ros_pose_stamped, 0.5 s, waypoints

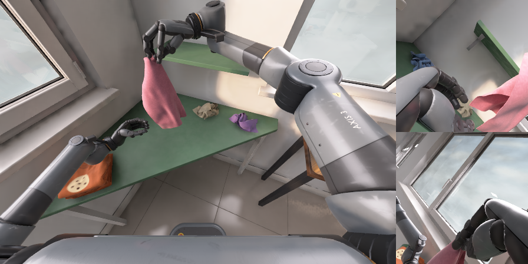R 569 126 1233, -29 58 -76, -33 69 65, 0, tips 11 53 119, 23 43 122, 6 69 124, -13 53 119. L 525 244 957, 15 -99 -4, -99 -15 1, 28, tips 17 -26 123, 26 -70 124, 6 -70 125, -15 -71 121. Base. Head 0 50. Camera 127 0 1406, 64 0 -77, 0 -100 0
right_pose: {position: {x: 0.5689, y: 0.1265, z: 1.2330}, orientation: {x: 0.208, y: -0.916, z: -0.334, w: 0.081}}
right_gripper: {position: 0.0000}
right_thumb: {thumb_x: 0.0106, thumb_y: 0.0529, thumb_z: 0.1190}
right_index: {index_x: 0.0231, index_y: 0.0426, index_z: 0.1221}
right_middle: {middle_x: 0.0056, middle_y: 0.0691, middle_z: 0.1238}
right_ring: {ring_x: -0.0131, ring_y: 0.0528, ring_z: 0.1191}
left_pose: {position: {x: 0.5248, y: 0.2437, z: 0.9574}, orientation: {x: 0.548, y: -0.467, z: 0.526, w: 0.453}}
left_gripper: {position: 0.0278}
left_thumb: {thumb_x: 0.0170, thumb_y: -0.0258, thumb_z: 0.1230}
left_index: {index_x: 0.0256, index_y: -0.0701, index_z: 0.1244}
left_middle: {middle_x: 0.0056, middle_y: -0.0700, middle_z: 0.1246}
left_ring: {ring_x: -0.0148, ring_y: -0.0713, ring_z: 0.1213}
base: {forward: 0.0000, left: 0.0000, turn_left: 0.000}
head: {pan: 0.001, tilt: 0.881}

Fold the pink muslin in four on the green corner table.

right_pose: {position: {x: 0.5687, y: 0.1264, z: 1.2331}, orientation: {x: 0.208, y: -0.916, z: -0.334, w: 0.081}}
right_thumb: {thumb_x: 0.0202, thumb_y: 0.0680, thumb_z: 0.1111}
right_index: {index_x: 0.0219, index_y: 0.0324, index_z: 0.1165}
right_middle: {middle_x: 0.0056, middle_y: 0.0643, middle_z: 0.1220}
right_ring: {ring_x: -0.0134, ring_y: 0.0526, ring_z: 0.1191}
left_pose: {position: {x: 0.5388, y: 0.1916, z: 0.9558}, orientation: {x: 0.539, y: -0.473, z: 0.520, w: 0.465}}
left_gripper: {position: 0.0312}
left_thumb: {thumb_x: 0.0167, thumb_y: -0.0227, thumb_z: 0.1235}
left_index: {index_x: 0.0258, index_y: -0.0707, index_z: 0.1244}
left_middle: {middle_x: 0.0056, middle_y: -0.0710, middle_z: 0.1246}
left_ring: {ring_x: -0.0149, ring_y: -0.0712, ring_z: 0.1213}
base: {forward: -0.0001, left: 0.0000, turn_left: 0.000}
